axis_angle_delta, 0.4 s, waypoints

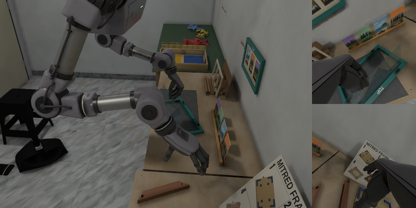R 311 -309 272, 0 0 -100, 100 0 0, 96, tips 15 -12 123, 26 105 124, 5 106 125, -16 106 122, -40 102 103. L 174 297 140, -33 -18 -93, -90 -24 37, 0, tips 15 -41 125, 21 -55 126, 5 -52 125, -11 -49 121, -29 -49 109. Base. Camera 349 -908 849, -18 83 -53, 98 21 0

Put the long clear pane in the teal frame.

right position: 0.0 0.0 0.0; thumb: 0.0 0.0 0.0
left position: 0.8 0.7 -0.2; rotation: -0.15 0.99 -0.07 0.2; thumb: 0.0 0.2 0.0; index: 0.0 -0.1 0.0; middle: 0.0 -0.2 0.0; ring: 0.0 -0.2 0.0; little: 0.0 -0.2 0.0
